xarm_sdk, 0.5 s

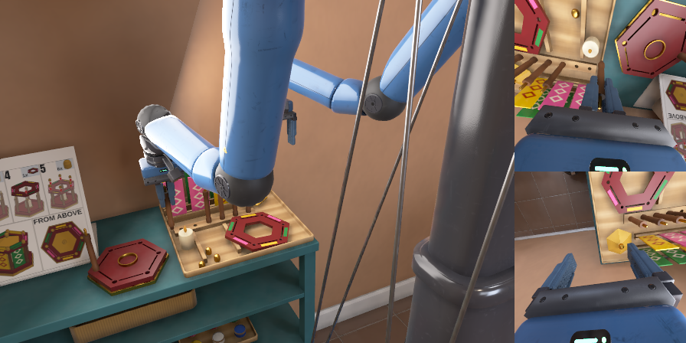R 554 -23 1004, 0 0 -100, 0 100 0, 94. L 503 313 943, 17 -2 -98, 6 100 -1, 14. Base. Camera -410 458 1450, 82 -36 -44, -42 -91 -5
right.set_servo_cartesian([553.6, -23.4, 1004.2, 180.0, 0.0, 180.0])
right.set_gripper_position(850)
left.set_servo_cartesian([502.6, 313.0, 942.9, -179.7, 10.1, 176.8])
left.set_gripper_position(124)
base.move(0.0, 0.0, 0.0)

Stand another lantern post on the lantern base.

right.set_servo_cartesian([553.7, -23.4, 1004.1, 180.0, 0.0, 180.0])
left.set_servo_cartesian([441.5, 414.4, 929.4, -180.0, 10.0, 176.9])
left.set_gripper_position(0)
base.move(0.0, 0.1, 0.0)
